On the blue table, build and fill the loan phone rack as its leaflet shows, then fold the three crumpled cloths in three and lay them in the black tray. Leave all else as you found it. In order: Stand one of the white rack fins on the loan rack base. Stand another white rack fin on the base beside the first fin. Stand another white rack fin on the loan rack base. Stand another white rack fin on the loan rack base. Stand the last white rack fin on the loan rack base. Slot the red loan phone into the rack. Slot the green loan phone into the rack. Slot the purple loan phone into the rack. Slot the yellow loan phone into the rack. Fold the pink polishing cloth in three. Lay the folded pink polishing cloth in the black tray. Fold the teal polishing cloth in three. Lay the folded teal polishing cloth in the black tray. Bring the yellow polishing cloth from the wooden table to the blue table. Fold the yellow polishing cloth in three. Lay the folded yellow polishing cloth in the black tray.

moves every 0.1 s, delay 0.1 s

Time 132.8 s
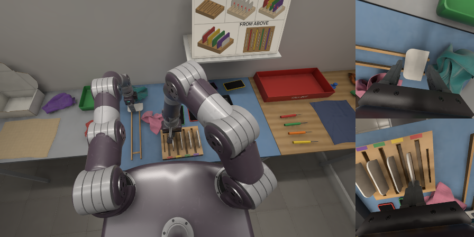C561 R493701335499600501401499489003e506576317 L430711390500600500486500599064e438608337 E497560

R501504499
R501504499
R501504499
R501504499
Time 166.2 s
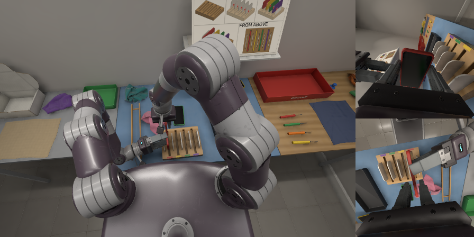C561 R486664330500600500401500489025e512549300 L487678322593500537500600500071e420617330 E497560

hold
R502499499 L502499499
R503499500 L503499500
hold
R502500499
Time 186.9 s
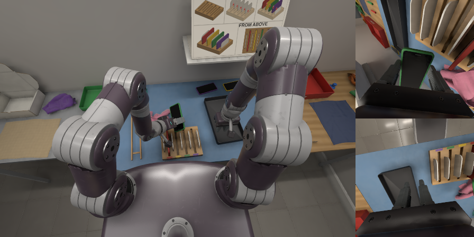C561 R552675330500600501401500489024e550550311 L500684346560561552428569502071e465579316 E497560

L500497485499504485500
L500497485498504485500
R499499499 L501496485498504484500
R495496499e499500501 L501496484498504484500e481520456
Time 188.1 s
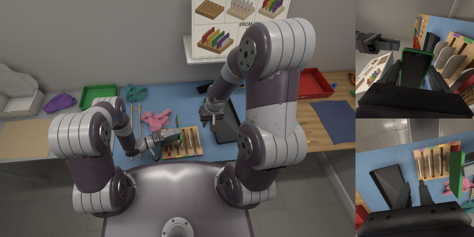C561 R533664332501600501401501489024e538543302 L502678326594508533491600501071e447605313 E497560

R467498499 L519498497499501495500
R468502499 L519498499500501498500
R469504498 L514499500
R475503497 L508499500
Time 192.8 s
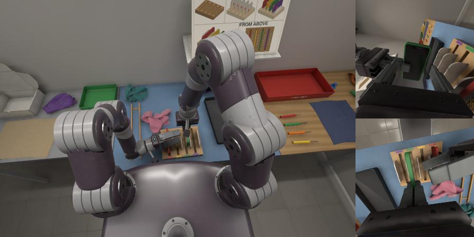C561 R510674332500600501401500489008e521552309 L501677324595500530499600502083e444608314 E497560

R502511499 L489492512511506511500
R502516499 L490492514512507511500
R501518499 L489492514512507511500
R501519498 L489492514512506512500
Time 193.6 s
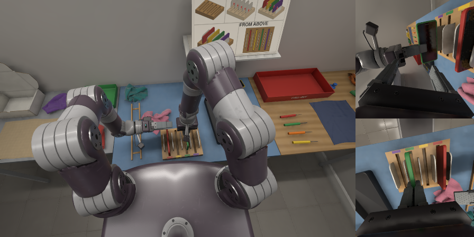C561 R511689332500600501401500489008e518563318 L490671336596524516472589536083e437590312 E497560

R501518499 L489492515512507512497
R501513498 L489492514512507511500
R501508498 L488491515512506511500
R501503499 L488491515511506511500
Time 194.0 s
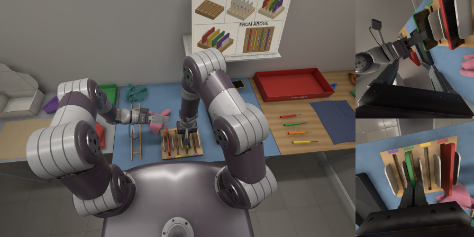C561 R511697332500600501401500489008e516570321 L485668343592538512463575555080e437582311 E497560

L489491515511507512500
R501499499 L489492515512507512500
L488492515512506511500
L488492515511506511500
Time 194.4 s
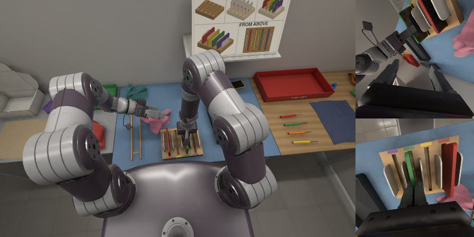C561 R511698332500600501401500489008e516571322 L479665350585551510458556571080e438576309 E497560

L488491516512507512500
L488491515512507512500
L488491515512506511500
L488491516511506511500
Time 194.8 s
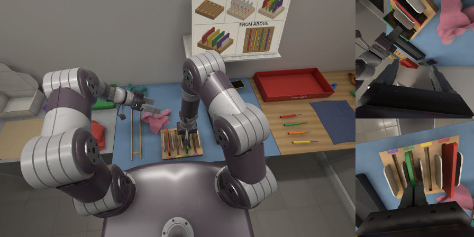C561 R511698332500600501401500489008e516572321 L474661358577563513458535584080e439571307 E497560

L488491516511507512500
L488491516512507512500
L489491515511506511500e503496496
L491492512509504508500e502497496
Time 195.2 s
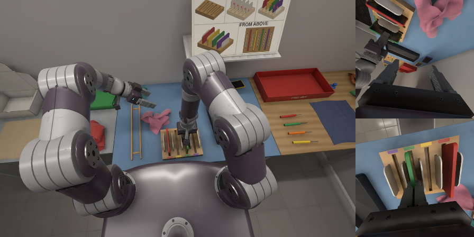C561 R511698332500600501401500489008e516572321 L468658365567573517463512592080e440567306 E497560

L494495507506503506500e501498498
L497497503e501499500
L500499500e500500501
Le500500500
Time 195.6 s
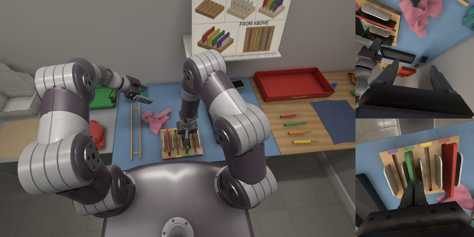C561 R511697332500600501401500489008e516571321 L465655369561577521467500594080e441565305 E497560

hold
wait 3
L501499498
hold
L501499499
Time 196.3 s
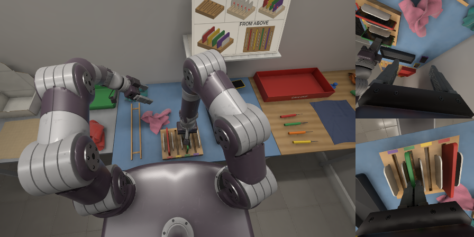C561 R511697332500600501401500489008e516571321 L465655369561577521467501594080e441565305 E497560

hold
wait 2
R500501498
R499502498
R500503499
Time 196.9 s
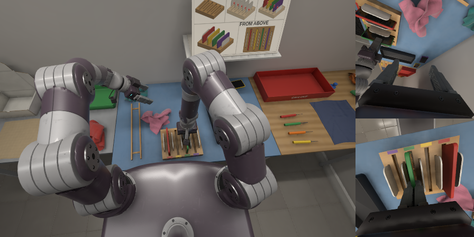C561 R511698332500600501401500489008e516571321 L465655369561577521467501594080e441565305 E497560

R501503499
R501503499
R500503499
R500503499
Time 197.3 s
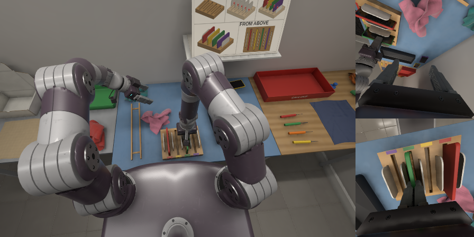C561 R511700332500600501401500489008e516573321 L465655369561577521467501594080e441565305 E497560

R501503499
R501503499
R500503499
R500503499e501505498 Le500500501
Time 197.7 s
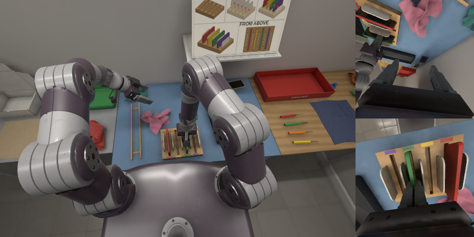C561 R511701332500600501401500489008e516575322 L465655369561577521467501594080e441565305 E497560

R501503499e502505498 Le500499501
R501503499
R501503499
R500503499
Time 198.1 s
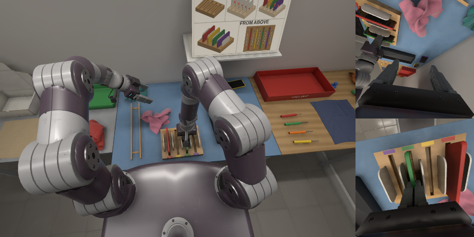C561 R511702332500600501401500489008e516576321 L465654369561577521467501594080e441564305 E497560

hold
R501499499
hold
hold
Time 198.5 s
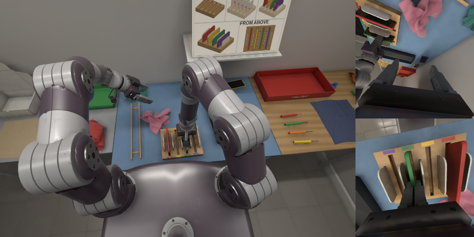C561 R511702332500600501401500489008e516576321 L465654369561577521467501594080e441564305 E497560

hold
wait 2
R500499499500500500510
R501499499500500500506
hold
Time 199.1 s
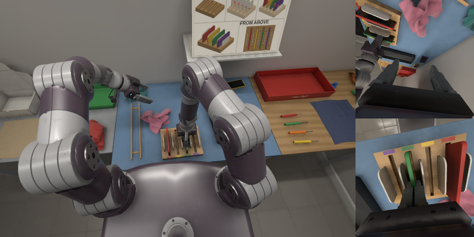C561 R511702332500600501401500489018e516576321 L465654369561577521467501594080e441564305 E497560

hold
R500500499
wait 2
R501494499
R501488499
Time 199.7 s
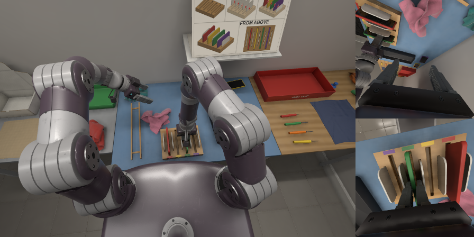C561 R511702332500600501401500489014e516576321 L465654369561577521467501594080e441564305 E497560

R501481499
R501475499
R507469499
R514465500
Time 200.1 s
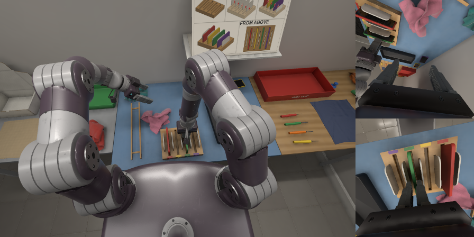C561 R512693332500600501401500489014e517569319 L465654369561577521467501594080e441564305 E497560

R521461500
R527460500
R534463497
R539467494500500500503
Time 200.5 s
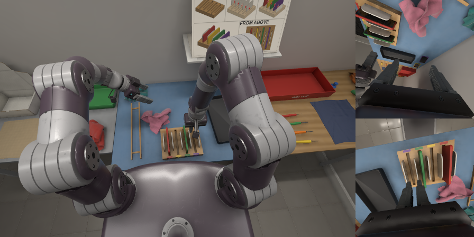C561 R521676332499600501401499489014e527554311 L465654369561577521467501594080e441564305 E497560

R542471492
R544473490499500499500
R545474490
R545474490499500498504
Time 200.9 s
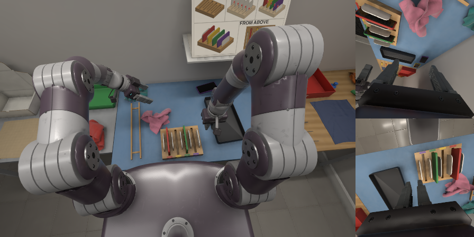C561 R539664328498600501401499489017e540544301 L465654369561577521467501594080e440564305 E497560

R545473490
R545473490
R544474490
R542475491
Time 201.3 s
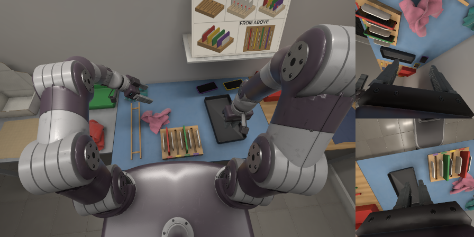C561 R558652324499600501401499489021e549537288 L465654369561577521467501594080e440564306 E497560

R533481492
R522487495499500499503
R511493497
hold
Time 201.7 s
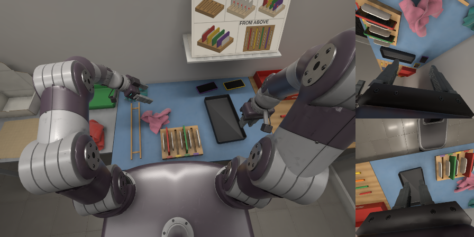C561 R570645322499600500401499489024e552534281 L465654369561577521467501594080e440564306 E497560

R501499499
hold
hold
hold
R500501499 L500500499
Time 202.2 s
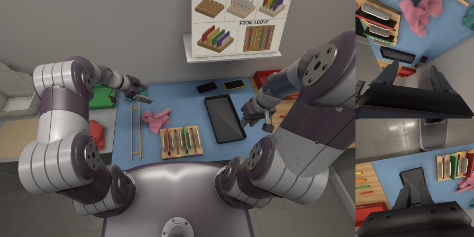C561 R570645322499600500401499489024e552534281 L465654369561577521467501594080e440564306 E497560

R500505499e500504501 L500504499e500505500
R500510499e500511500 L500510499e500511500
R500516499e500516500 L500516499e500517500
R500520499e501519502 L500521499e500520501
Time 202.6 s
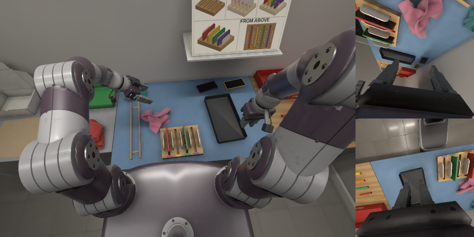C561 R570645322499600500401499489024e553534281 L465655369561577521467501594080e440564306 E497560

R500522499e501520503 L500522499e500521501
R500520499e500519501 L500519499e500520500
R500518498e500519500 L500518499e500519500
R500518498e500518500 L500518498e500518500
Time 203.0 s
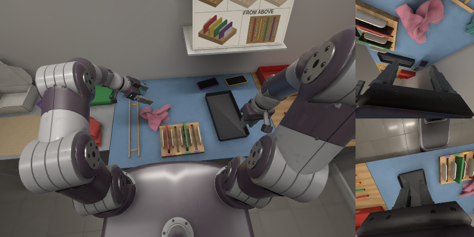C561 R570647322499600500401499489024e553534282 L465656369561577521467501594080e440564306 E497560

R500518499e500518501 L500518498e500518500
R500517499e500518500 L499517499e500518500
R500517499e499518499 L499516500e500518500
R500518499e500519500 L500518499e500518500
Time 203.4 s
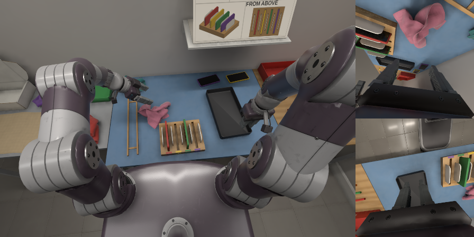C561 R570647322499600500401499489024e553534282 L465656369561577521467501594080e440565306 E497560

R500518499e500518500 L500518498e500519500
R500517499e500518499 L500516499e500518500
R500517499e500518500 L500517499e500518500
R499517499e500518500 L500517499e500518500
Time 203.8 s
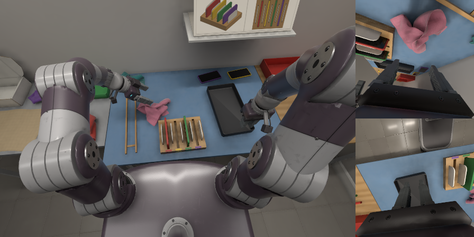C561 R571647322499600500401499489024e553534282 L465656369561577521467501594080e440564306 E497560

R499517499e500518500 L500516499e500518500
R500516499e499517499 L500516499e500518500
R500516498e500517499 L500517499e500518500
R500517499e500517500 L500517499e500517500
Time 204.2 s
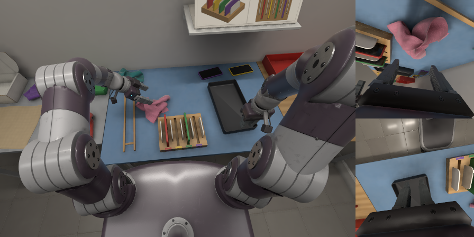C561 R570647322499600500401499489024e553534282 L465656369561577521467501594080e440564306 E497560

R500517499e500518500 L500517499e500517500
R500514499e499517498 L500514499e500516499
R500509499e498514495 L500509499e501513497
hold
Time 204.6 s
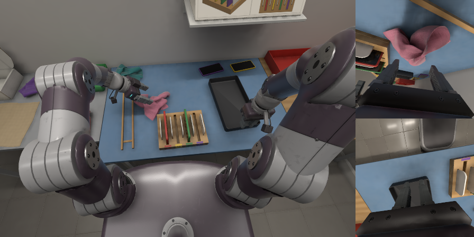C561 R570646322499600500401499489024e553534282 L465655369561577521467501594080e440564306 E497560

hold
hold
hold
hold
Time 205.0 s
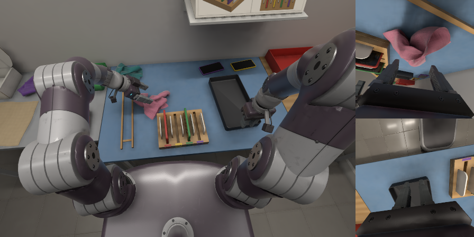C561 R570645322499600500401499489024e553534281 L465655369561577521467501594080e440565306 E497560

B501499500
B508494500
B519486501
B531477501
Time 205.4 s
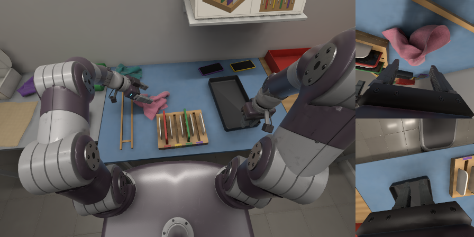C560 R571645322500600500401500489024e553534282 L466654370561576521467500594080e441565306 E497560

B538471501
B539470501
B534475501
B523483500
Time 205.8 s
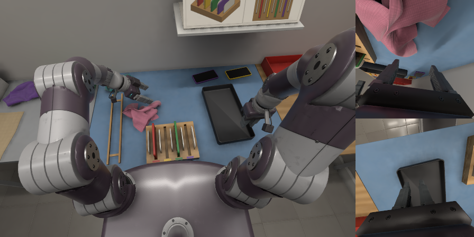C561 R570646321499600499401499489024e550534278 L465655369561577521467501594080e438565302 E497560

B509493500
hold
hold
hold
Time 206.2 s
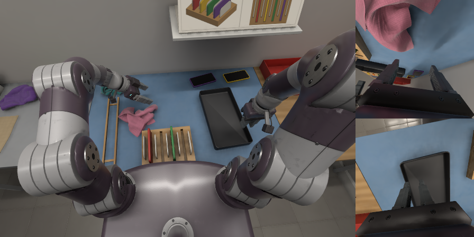C561 R570645321500600500401500489024e552534281 L465654369561577521467500594080e440564305 E497560

hold
hold
hold
hold
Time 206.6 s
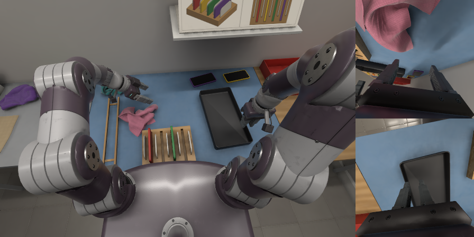C561 R570645322499600500401499489024e552534281 L465655369561577521467501594080e440565305 E497560

L507499502
L516500508
L527501515
L536501519
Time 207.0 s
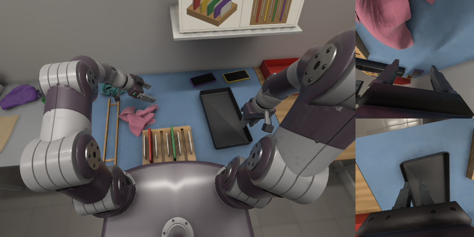C561 R570645322500600500401499489024e553534281 L470655372561577521467501594080e442565307 E497560

L540500521
L542500521
L542500521
L542501522
